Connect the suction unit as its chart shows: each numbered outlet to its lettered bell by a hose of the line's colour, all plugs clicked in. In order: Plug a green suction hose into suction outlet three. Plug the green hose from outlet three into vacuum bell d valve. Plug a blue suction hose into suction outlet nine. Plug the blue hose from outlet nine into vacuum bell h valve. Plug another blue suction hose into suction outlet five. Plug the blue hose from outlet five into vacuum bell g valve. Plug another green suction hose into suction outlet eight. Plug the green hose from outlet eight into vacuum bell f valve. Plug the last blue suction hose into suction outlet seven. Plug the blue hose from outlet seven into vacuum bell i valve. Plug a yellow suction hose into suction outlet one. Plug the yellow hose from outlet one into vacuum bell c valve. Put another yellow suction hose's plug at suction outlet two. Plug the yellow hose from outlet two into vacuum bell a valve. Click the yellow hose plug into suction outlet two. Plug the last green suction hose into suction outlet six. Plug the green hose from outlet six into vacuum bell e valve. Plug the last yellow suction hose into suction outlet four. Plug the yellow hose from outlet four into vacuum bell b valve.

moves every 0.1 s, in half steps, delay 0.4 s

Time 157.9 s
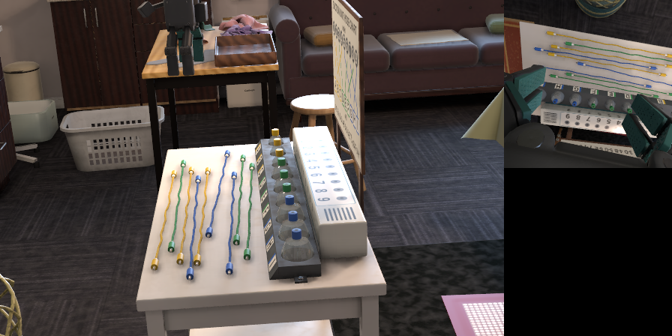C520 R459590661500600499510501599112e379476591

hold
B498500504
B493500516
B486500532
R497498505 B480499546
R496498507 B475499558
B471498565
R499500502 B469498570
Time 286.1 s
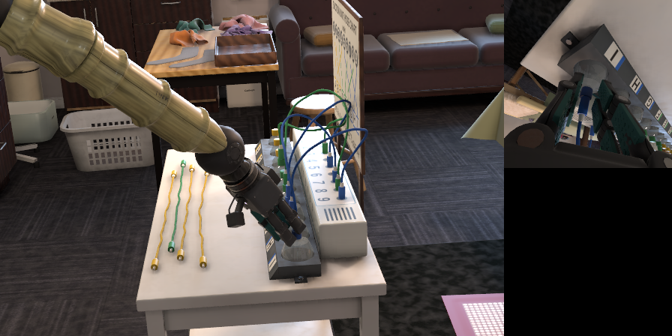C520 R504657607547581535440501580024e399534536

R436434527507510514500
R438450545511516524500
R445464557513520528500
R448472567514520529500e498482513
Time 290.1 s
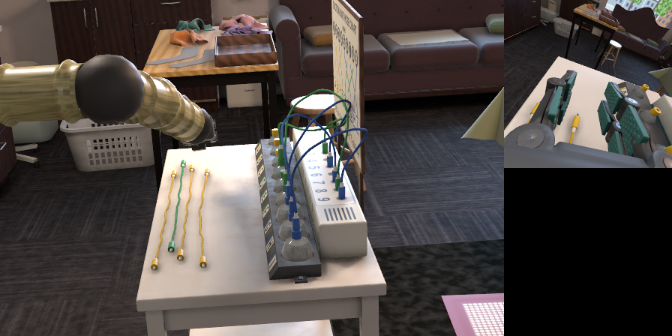C520 R456651744500536593600495502043e434583581

hold
hold
R498502499
R499502497
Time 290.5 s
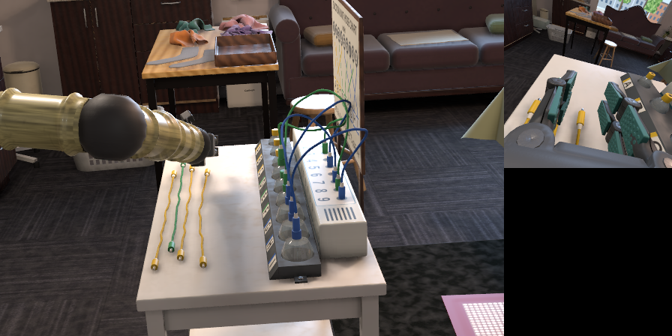C520 R456658744502532595600501498043e433596579

hold
hold
hold
R503528507499500497480
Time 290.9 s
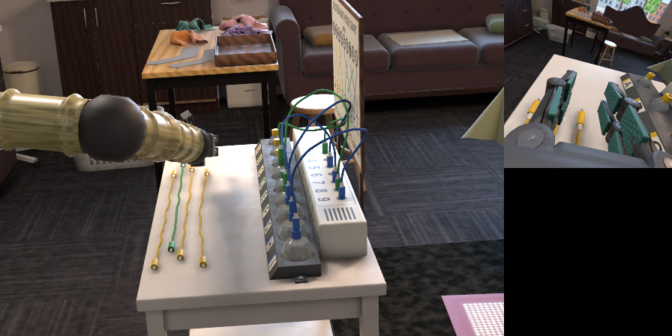C520 R456658744502532595600501497043e433596579

R507554512499498497500
R505558511
R507542504
R500528500
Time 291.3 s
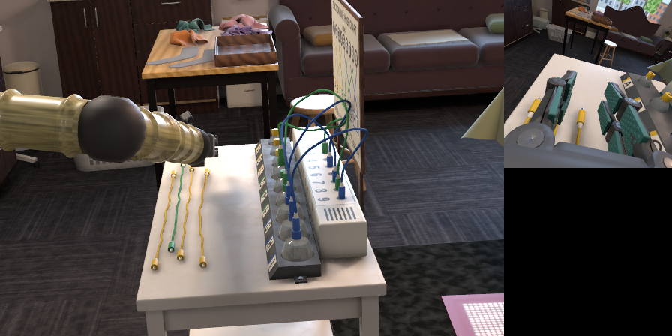C520 R457658744502532595600500497043e433596579

R498522499
R499516502
R499510502
hold
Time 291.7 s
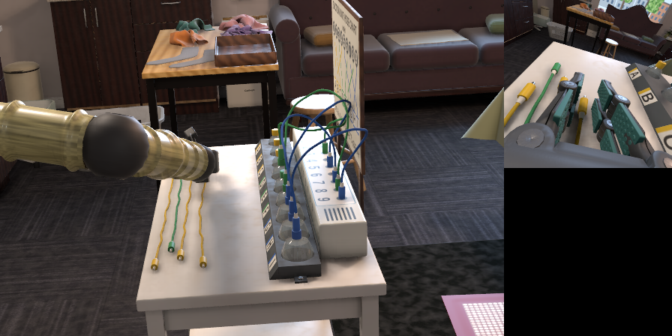C520 R458669746502532595600500498023e433604582

R499510502500500500476
hold
hold
hold
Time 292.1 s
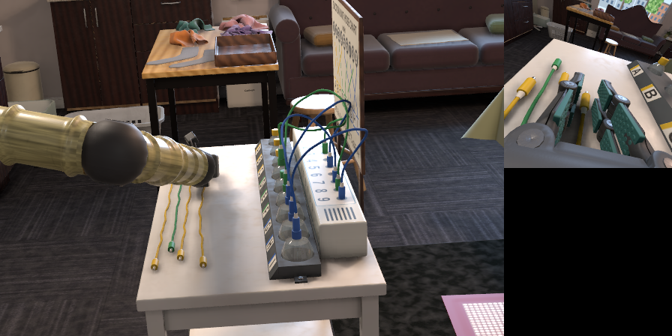C520 R458671746502531595600500498023e433607582

hold
hold
hold
hold
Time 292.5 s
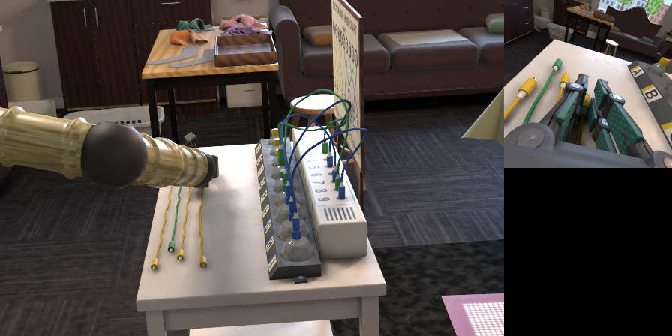C520 R457671746501531595600500499012e432608582

R505480503493498496500
R509452504489492491500
R508436506487484484500e516378530
R506438506484478480500
R508442506481476478500
R510446507479476477500
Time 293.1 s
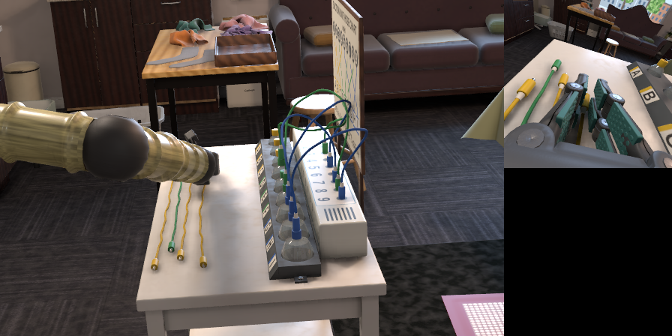C520 R458668746501533594600498500012e433605582

R513444506479476477500
R514444504479476477500
R517446504481476475500
R519448503481476475500
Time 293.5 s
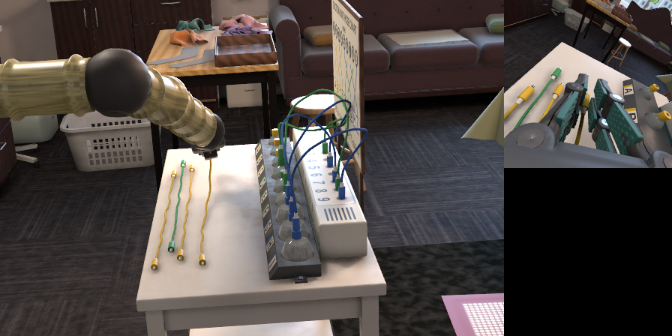C520 R460656747492544589597484517012e436579590

R523450506479476477500
R527452506479476477500
R530458506479474474500
R534464503481474475500
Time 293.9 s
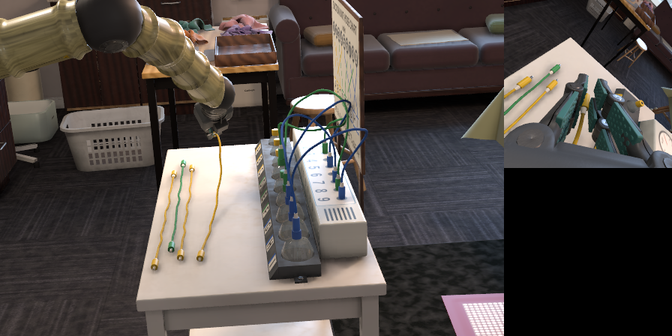C520 R463645747486558580588470536012e433554602

R540472505479476477500
R543478504481476475500
R547484505481476475500
R548488503481476475500
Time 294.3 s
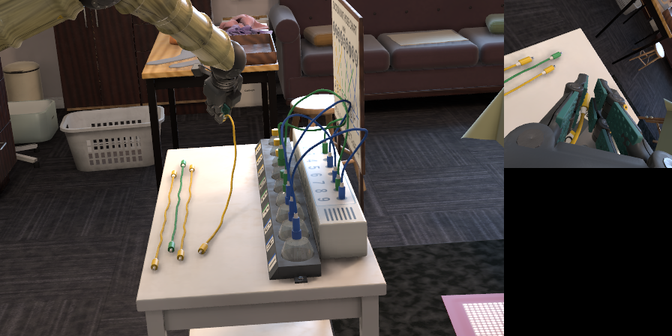C520 R468636748484570570576463554012e428537615

R548492503481476475500e488500554
R548494503481478475500
R548496501481478475500
R548496501481476475500
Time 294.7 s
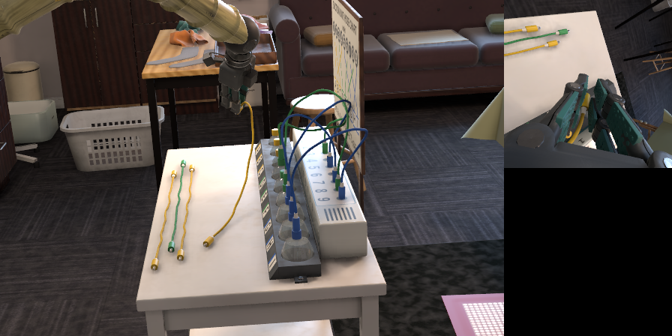C520 R479631748486583554554461574012e424531628

R549500502482476476500
R549502502482476476500
R549502502481476475500
R549502502481476475500
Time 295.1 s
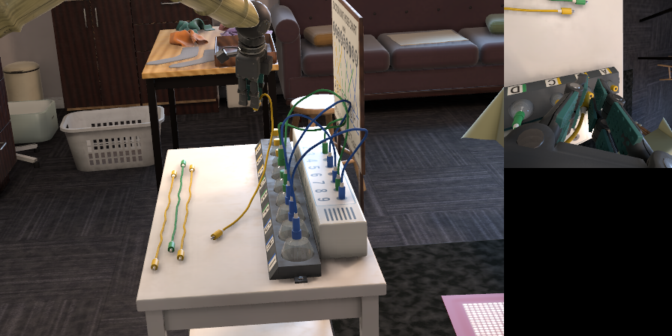C520 R490630748494591540533464587012e422531639

R549504502481476475500
R550506500481476475500
R552506498481476475500
R550506500482476473500
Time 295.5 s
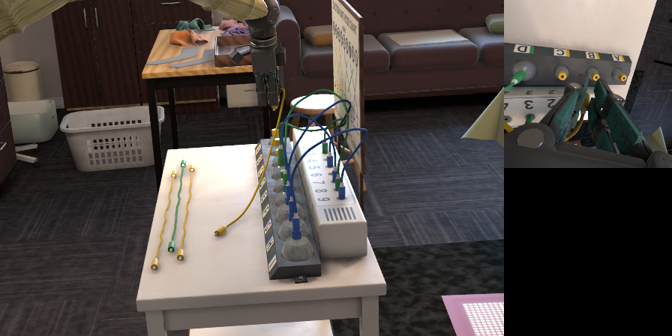C520 R500630748503596528513472595012e420534650

R550510500482476473500
R550516500482476476500
R549526499488484485500
R544538498496494492500
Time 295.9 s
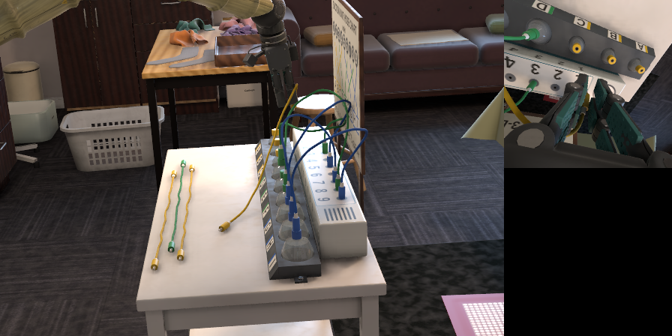C520 R512631748518597515489487599012e419539659

R530528498
R509512501
hold
hold
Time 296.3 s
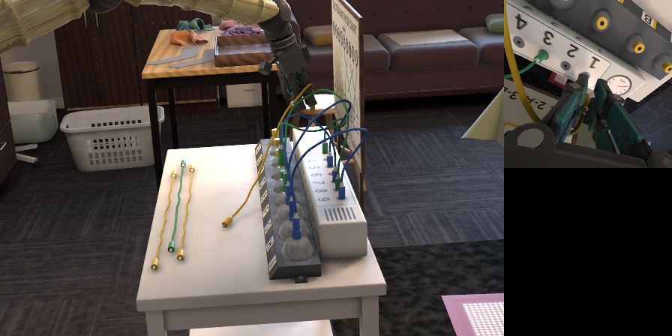C520 R523635748529595508474500597012e418546666

hold
hold
R500500500
hold
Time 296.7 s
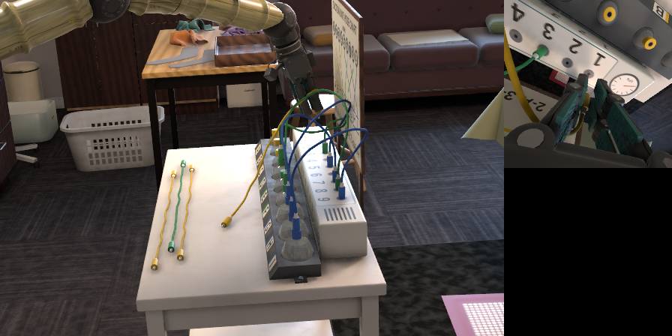C520 R525637748530595508474500597012e420551668

hold
hold
hold
hold
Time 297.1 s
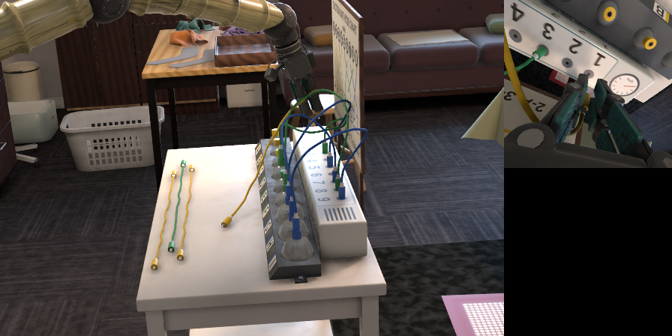C520 R526637748530595508474500597012e420552668

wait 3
R500530500499500497500e507516497
R502558501
R502562501501500498500
R500542500
R497524501
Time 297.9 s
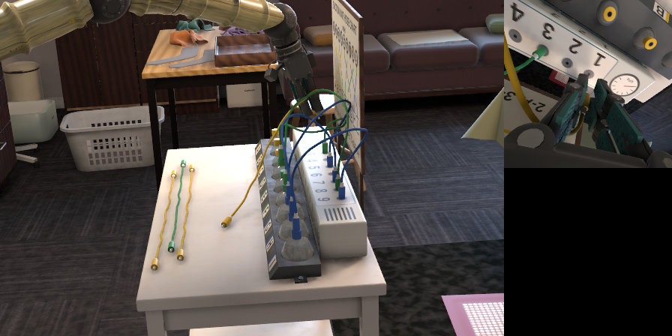C520 R526638748530595508474500597012e420552668

R498516499
R500518500
R500522500
R499520502
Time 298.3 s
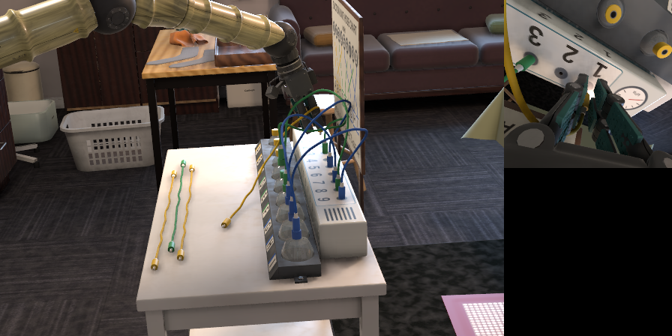C520 R526649748531595508474500597012e421557668

R499526502
R500530500
R500532500
hold
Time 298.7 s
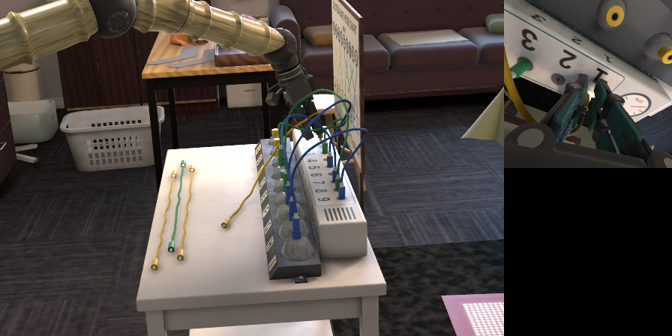C520 R526652748531595509474500597012e421559669

R497520501
R497508501
R497496501
R497494501
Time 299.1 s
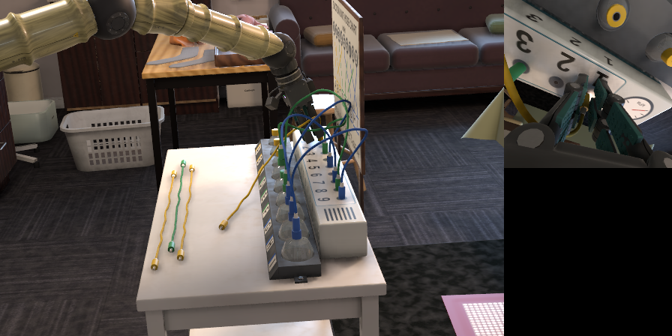C520 R526654748533594509474500597012e421560669

hold
hold
R497494501500500500512
hold
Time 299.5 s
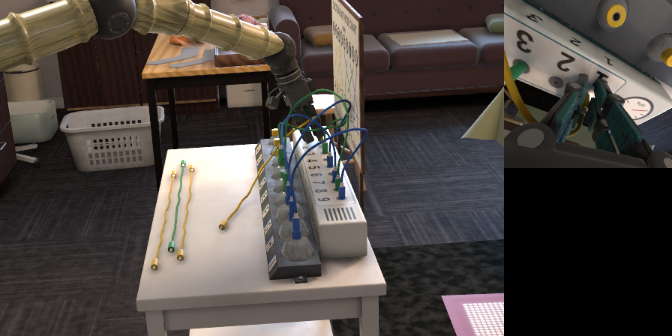C520 R526654748532594508474500597012e421560669

hold
hold
hold
hold
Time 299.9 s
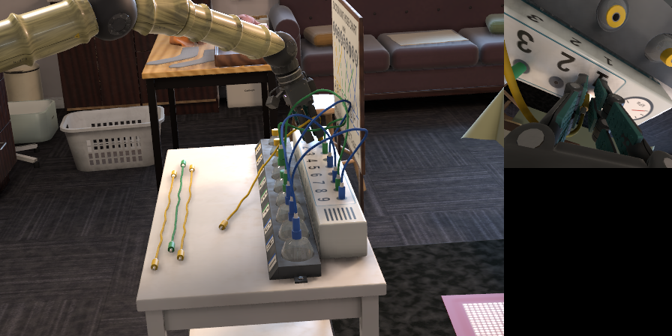C520 R526654748531595508474500597017e421560669

R494480498
R483450496
R472420491
R462404489
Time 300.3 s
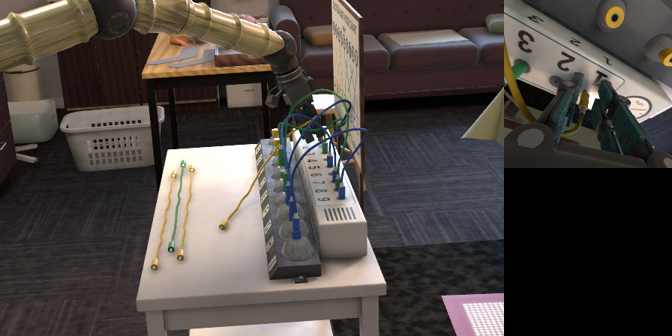C520 R526654748531595508474500597024e421560669

R455402482495496504500e481408468
R448414473489490512500
R443436460483484518500
R437458446478480522500
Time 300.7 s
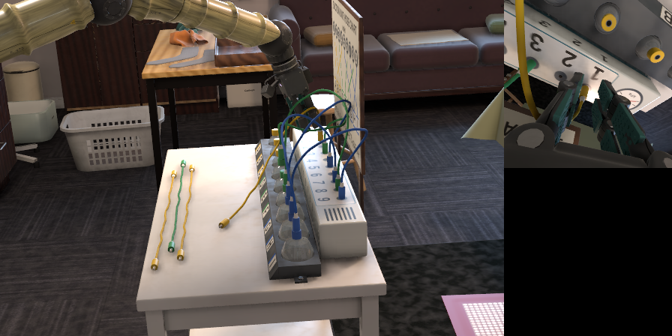C520 R522645747532595509474500597024e419550667

R436472438477478523500
R435482435476478525500
R436492431476478525500e501476467
R437498429476478525500e501480467
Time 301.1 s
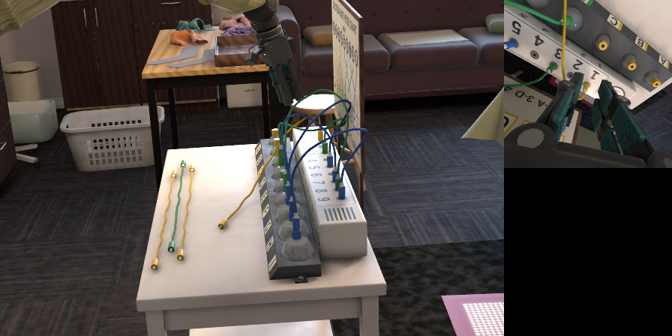C520 R513627743527596505469503595024e415532660

R438502427476478525519e500482471
R442504428476480525500e499484476
R446508426474480524500e502490479
R450512423474478524500
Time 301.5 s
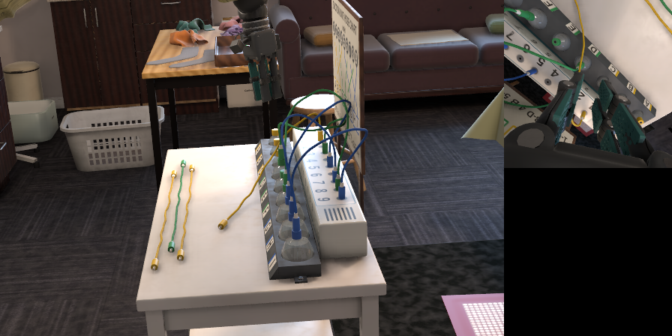C520 R497622727510599491451513586024e413523652

R455518420476478525500
R462520417476478525500
R470526415474478524500
R477530415474478524500e513516487
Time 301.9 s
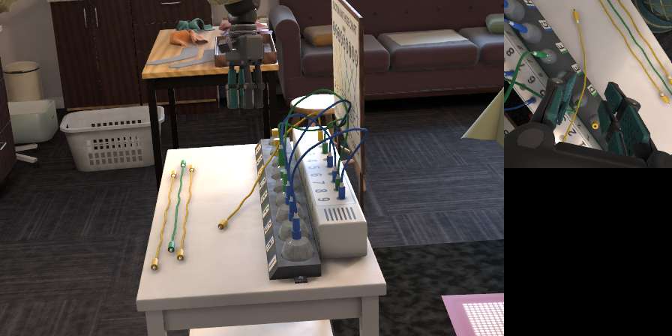C520 R485623712496597474436517575043e413518645

R483534417474480524500e518522488
R489538416477480523500e520526492
R491546420477478523500e518530498
R493554423476478522500e520538506
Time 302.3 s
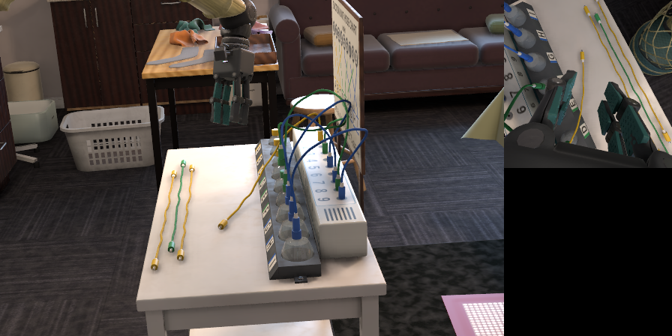C520 R477627694486589457422517560043e413517641

R494566433474478524500e525550517
R497576447476478522500e527562528
R499582466479480520500e524568536
R500574486483484515500e519566532
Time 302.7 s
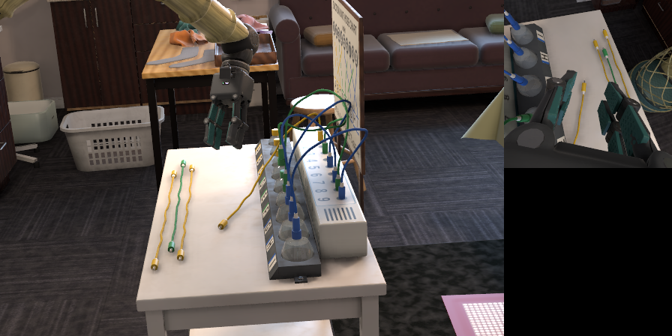C520 R474635676480578440411511544043e417522639

R499554497490490508500e513550528
R498524499
hold
R498498499500500500500
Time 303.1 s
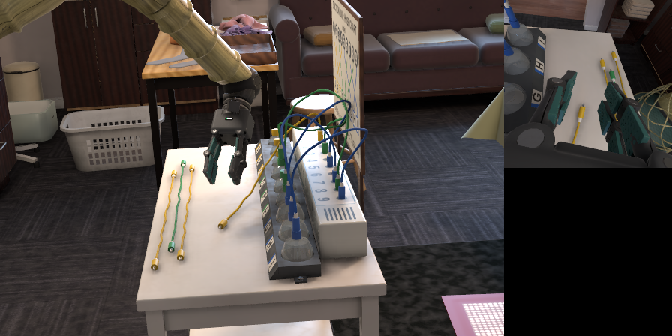C520 R473650664479563425404502529043e422534643

hold
R497518501500504500480
R488544499500512500500
R487556498500512500500
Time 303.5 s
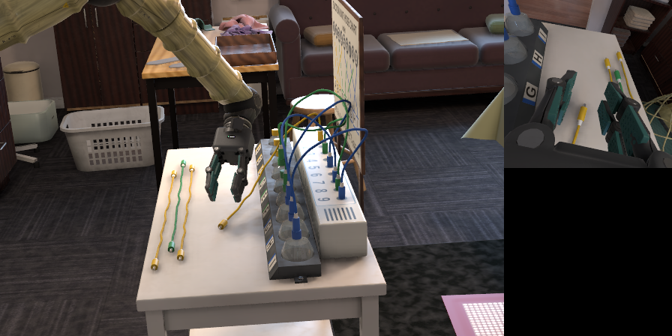C520 R473657664480559422403500525043e424540647

R494552498
R498538499
R497526501e508522498
R497518501
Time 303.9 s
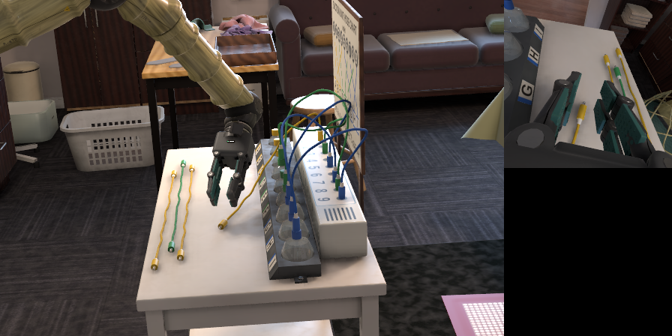C520 R472661664477559422404500528023e425544647

R498512499
R500508500
R500506500500500500490
R500506500500500500490
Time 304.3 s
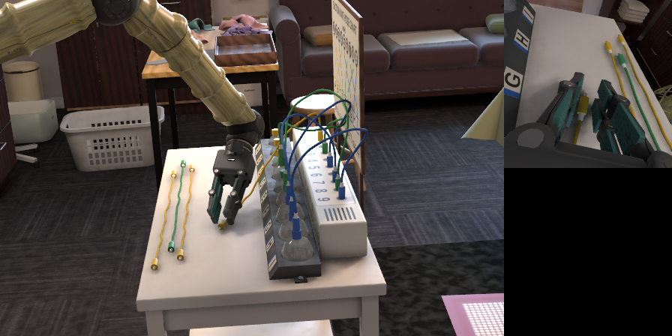C520 R471670664475559423405500531023e427550648

R500506500500500500490
R498506499500500500493
R498506499500500500493
R498506499502500501493
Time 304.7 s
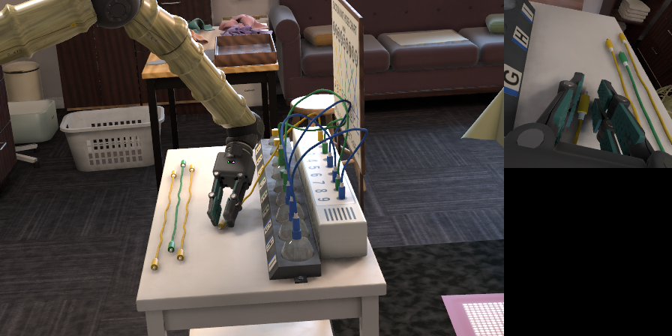C520 R471671664475559423405500531023e427551648

hold
hold
R501476506503504495500
R501446513507510490500
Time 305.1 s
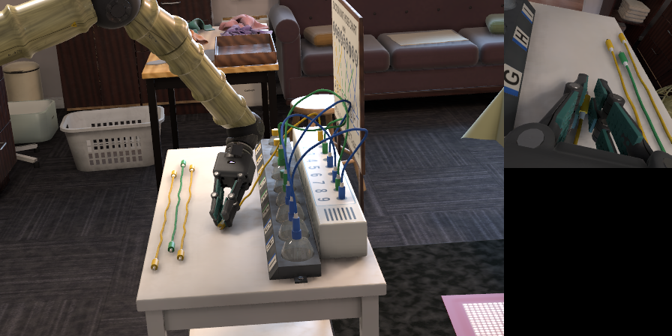C520 R471672664475558423405500531012e427551649

R501428517512514482500
R501430517517518475500e481424463
R501434520518522473500e482428459
R503438524518524473500e478434464
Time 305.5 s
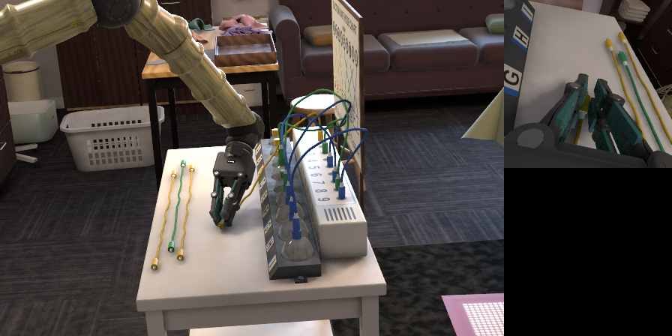C520 R471670664475559423405501532012e427550648

R503442531518522473500e476440474
R504444537518522473500e474444478
R507450540518522473500e474448485
R509456544518522473500e475454491
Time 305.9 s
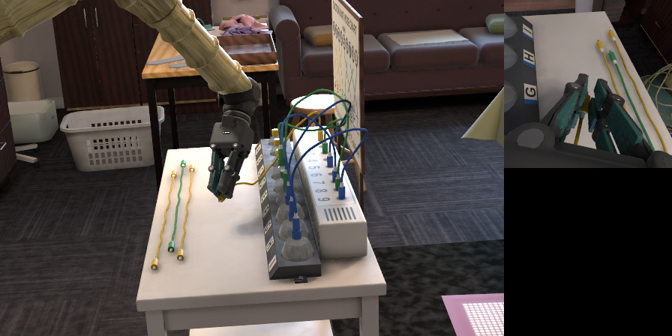C520 R471655668477571434411512544012e423534642

R509464552516520472500e476460496
R511470555517520471500
R513476559519522472500
R512482561519522472500
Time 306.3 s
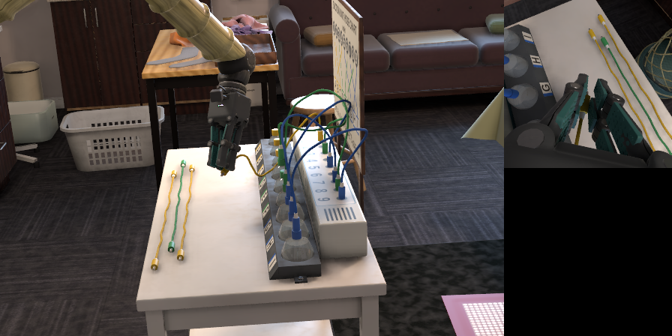C520 R473644675483583447424523561012e417522637

R514488562518520473500
R513492564518520473500
R514494565519522472500
R516496563517520471500e477486535
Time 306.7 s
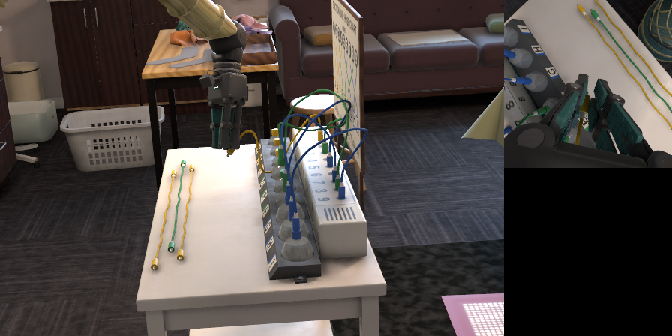C520 R475637687494592460440529575012e412514638

R518496563517520471500
R520498564519520472500
R522498565519520472500
R523500566517520471500
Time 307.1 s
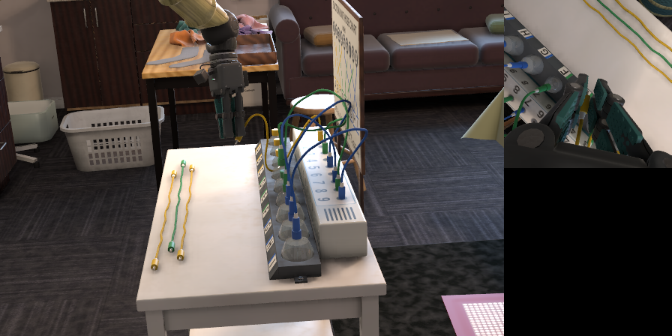C520 R478635701508596472460529587012e407510645

R526502565517522471500
R528504562519522472500
R531504562519520472500e466514573
R534506561517520471500e465522578
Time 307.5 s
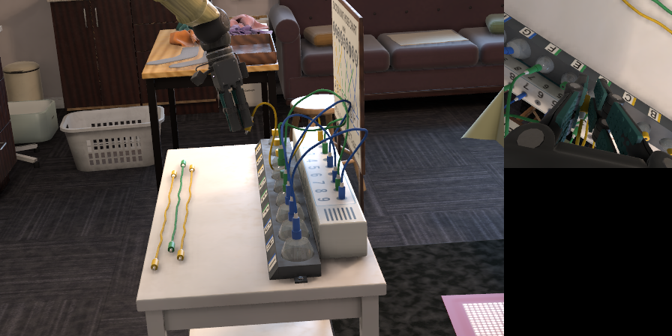C520 R483635715525595482479523595012e402508655

R535512559517520471500e473532573
R536516558516520472500e486540560
R532528550509512482500e514548533
R525538538503504492500e536550504
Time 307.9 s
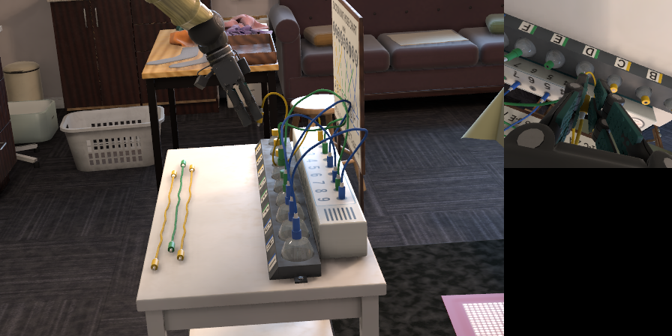C520 R488635727540591488497514599012e394510671

R516528520e529534496
R507510504
hold
hold
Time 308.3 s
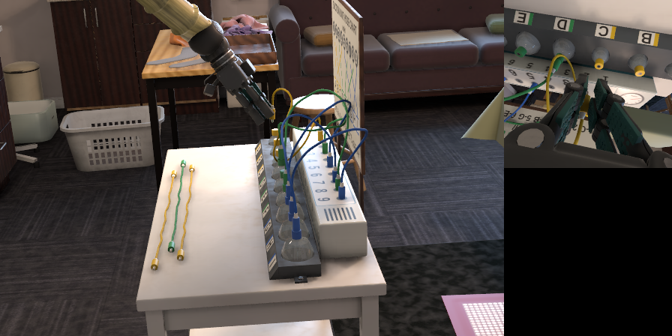C520 R497639741556583491514501599012e393519682

hold
hold
R500500500
R501498498
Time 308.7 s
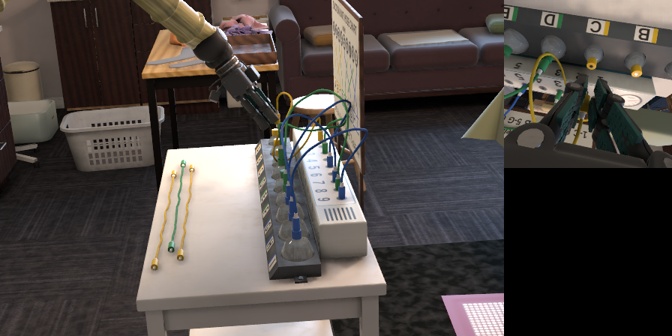C520 R498642743557582492514500599012e397523682

hold
hold
hold
hold
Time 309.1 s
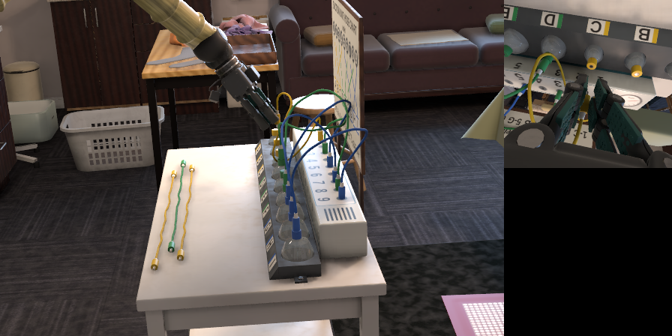C520 R499643743557582492514501599012e397523682

R500532500501500498500e517520497
R500562500e526538501
R501566498e525538502
R500544500e523528494
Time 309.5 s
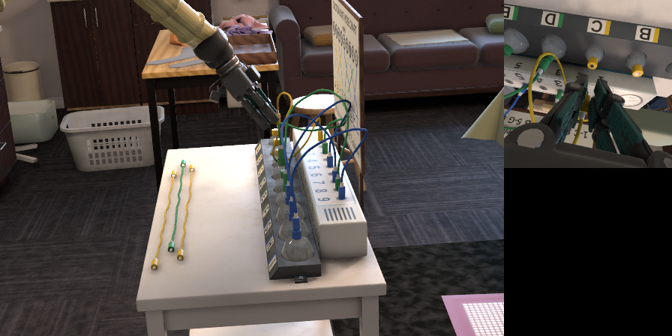C520 R499643743557582491514501599012e397523682

R498526499e516520494
R498520499e507514500
R500518500e504512505
R499520502e503512507
